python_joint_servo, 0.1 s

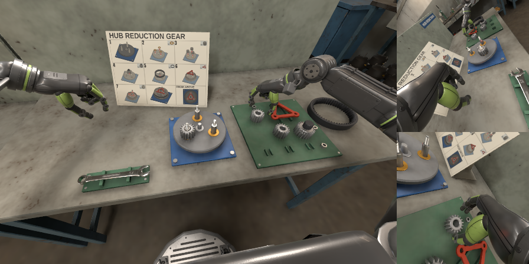R joints 67 66 -63 93 88 -60 -11, 531 -329 68, -1 0 -100, 83 56 -1, 62, tips 15 8 125, 24 85 125, 7 85 126, -10 41 66, -21 39 60. L joints 61 55 -37 97 103 -81 -33, 481 224 172, 6 -16 -98, -35 92 -17, 17, tips 15 -24 124, 15 -69 125, 6 -44 75, -10 -40 66, -22 -39 60. Torso joints 354. Base. Head -9 50. Camera 98 -12 488, 63 -10 -77, -16 -99 0
right.servo_j([1.177, 1.148, -1.100, 1.619, 1.534, -1.054, -0.191])
right.gripper.move(0.062)
right.move_thumb(0.015, 0.008, 0.125)
right.move_index(0.024, 0.085, 0.125)
right.move_middle(0.007, 0.085, 0.126)
right.move_ring(-0.010, 0.041, 0.066)
right.move_little(-0.021, 0.039, 0.060)
left.servo_j([1.073, 0.961, -0.641, 1.699, 1.804, -1.415, -0.577])
left.gripper.move(0.017)
left.move_thumb(0.015, -0.024, 0.124)
left.move_index(0.015, -0.069, 0.125)
left.move_middle(0.006, -0.044, 0.075)
left.move_ring(-0.010, -0.040, 0.066)
left.move_little(-0.022, -0.039, 0.060)
torso.move(0.354)
base.move(0.000, 0.000, 0.000)
head.move(-0.157, 0.874)

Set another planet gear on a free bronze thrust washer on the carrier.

right.servo_j([1.145, 1.145, -1.105, 1.612, 1.527, -1.014, -0.202])
right.gripper.move(0.061)
right.move_thumb(0.015, 0.009, 0.124)
right.move_little(-0.021, 0.039, 0.059)
left.move_middle(0.006, -0.044, 0.074)
left.move_little(-0.021, -0.039, 0.059)
